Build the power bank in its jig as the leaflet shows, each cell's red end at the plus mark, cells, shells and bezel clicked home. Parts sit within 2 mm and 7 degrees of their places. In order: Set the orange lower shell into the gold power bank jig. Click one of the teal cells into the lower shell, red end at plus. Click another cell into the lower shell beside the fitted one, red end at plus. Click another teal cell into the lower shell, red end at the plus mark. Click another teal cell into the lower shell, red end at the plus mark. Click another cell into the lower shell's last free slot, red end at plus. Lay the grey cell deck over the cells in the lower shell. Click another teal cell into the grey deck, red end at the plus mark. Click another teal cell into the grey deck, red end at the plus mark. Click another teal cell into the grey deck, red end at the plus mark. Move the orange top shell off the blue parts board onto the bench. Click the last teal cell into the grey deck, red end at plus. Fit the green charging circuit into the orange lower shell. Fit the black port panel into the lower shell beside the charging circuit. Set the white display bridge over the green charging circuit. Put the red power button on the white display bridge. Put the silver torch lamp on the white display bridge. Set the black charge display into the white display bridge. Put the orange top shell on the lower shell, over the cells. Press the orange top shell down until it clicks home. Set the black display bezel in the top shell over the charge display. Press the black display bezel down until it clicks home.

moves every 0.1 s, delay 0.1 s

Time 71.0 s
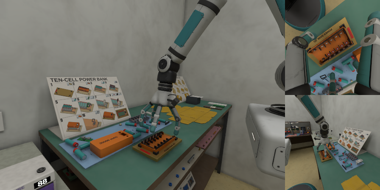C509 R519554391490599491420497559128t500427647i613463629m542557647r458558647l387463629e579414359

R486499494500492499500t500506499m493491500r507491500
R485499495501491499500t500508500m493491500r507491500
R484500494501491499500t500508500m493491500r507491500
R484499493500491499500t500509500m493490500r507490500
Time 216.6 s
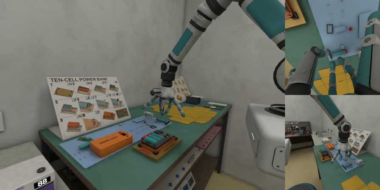C509 R533554449496599509546494589029t500478647i613463629m513518647r487519647l388464630e578424382

R505522519502528500500
R503522510501515500500
R501516503501505500500
hold
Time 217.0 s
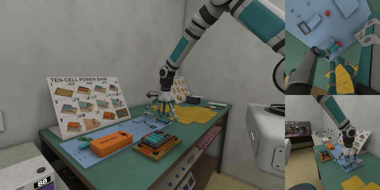C509 R535563457499599511573493568029t500478647i613463629m513518647r487519647l388464630e575429389

R501501499
R501499499
hold
hold
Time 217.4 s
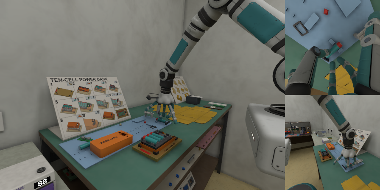C509 R535564456499599512573492568029t500478647i613463629m513518647r487519647l388464630e575429389

R500506499
R500512499
R500513500
R500510500
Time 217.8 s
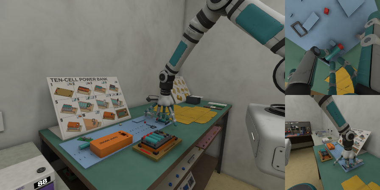C509 R534568456499599512573492568029t500478647i613463629m513518647r487519647l388464630e573431391

R500505499
R501502499
Rt500499500
hold
Rt500502500m499499500r501498500
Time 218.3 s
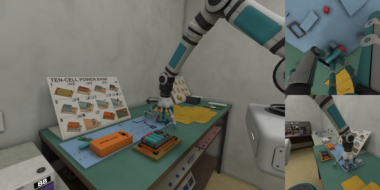C509 R534569456499599512573492568029t500478647i613463629m513518647r487519647l388464630e573432391

Rt500505500m497496500r503495500
Rr503495500
Rt500505500m497496500r504495500
Rt500501500m497496500r501498499
Rm497496500r501499499
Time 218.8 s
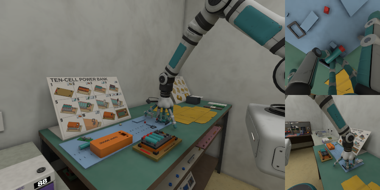C509 R534569456499599512573492568020t500482647i613463629m510514647r489515648l388464630e573432391

Rt500500499m497495500
Rt500502499m499499499r501498499
Rt500506498i499500501m498497498r503495498l501500501
Rt500510496i496501504m497495496r504493496l505501504
